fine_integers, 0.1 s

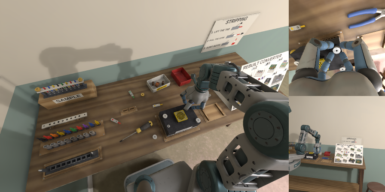R 316 432 106, 0 0 -100, 47 -88 0, 32, tips 0 -26 156, 26 0 157, 0 25 157, -25 0 157. Base. Head 70 58. Camera -36 228 697, 18 50 -85, 94 -34 0
31559,43210,10580,30436,7684,-2,3219,0,-2586,15648,2557,0,15705,0,2533,15694,-2544,0,15702,0,0,0,12204,10118

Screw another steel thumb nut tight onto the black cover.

31561,43230,10564,27275,15538,7,3602,0,-2734,15744,2877,0,15671,0,2763,15731,-2744,0,15802,-8,2,0,12191,10119
